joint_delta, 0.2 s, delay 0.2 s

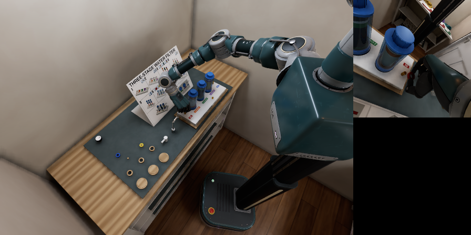R joints 56 49 -91 66 107 -83 -141, 417 -298 87, 0 1 -100, -88 47 0, 10, tips 18 28 107, 18 61 108, 6 45 63, -10 42 56, -22 41 51. Torso joints 897. Base. Camera 345 346 954, 9 -56 -82, -99 -16 0

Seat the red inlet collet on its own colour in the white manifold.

R483504500502496515494490t499503498i501492496m500500500r500500500l500500500 B500500500
